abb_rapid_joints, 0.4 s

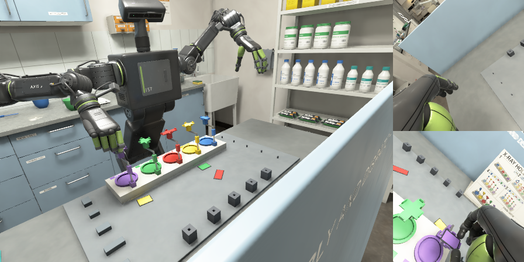R joints 94 94 -91 133 69 -60 39, 387 -340 140, 4 1 -100, 99 11 4, 10, tips 18 26 107, 18 59 108, 6 43 68, -10 42 61, -22 40 55. L joints -7 129 28 123 103 -57 53, 414 257 300, 0 0 -100, -100 0 0, 96, tips 15 12 123, 21 -106 124, 4 -106 125, -13 -107 122, -28 -104 102. Torso joints 439. Base. Camera 961 -511 423, -70 59 -39, 66 75 -6
T_ROB_R: MoveAbsJ [94.3,94.0,-91.0,133.3,68.6,-60.2,39.2], vmax, fine, tool0;
T_ROB_R: g_MoveTo 10.0;
T_ROB_R: Set_thumb [17.5,26.3,106.9];
T_ROB_R: Set_index [18.5,59.1,108.2];
T_ROB_R: Set_middle [6.2,43.4,67.9];
T_ROB_R: Set_ring [-10.2,41.8,60.5];
T_ROB_R: Set_little [-21.6,40.2,55.0];
T_ROB_L: MoveAbsJ [-7.1,129.3,27.7,123.0,102.9,-56.8,53.1], vmax, fine, tool0;
T_ROB_L: g_MoveTo 96.0;
T_ROB_L: Set_thumb [15.0,12.0,123.1];
T_ROB_L: Set_index [21.1,-105.6,124.2];
T_ROB_L: Set_middle [4.0,-106.2,125.3];
T_ROB_L: Set_ring [-12.6,-106.9,121.5];
T_ROB_L: Set_little [-28.2,-104.4,102.2];
Set_torso [439.2];
Set_base [0.0,0.0,0.0];

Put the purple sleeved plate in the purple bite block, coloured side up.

T_ROB_R: g_MoveTo 10.3;
T_ROB_R: Set_thumb [17.5,25.3,106.4];
T_ROB_R: Set_index [18.4,59.7,108.2];
T_ROB_R: Set_middle [6.2,43.4,68.0];
T_ROB_R: Set_ring [-10.3,41.8,60.4];
T_ROB_R: Set_little [-21.2,40.2,55.2];
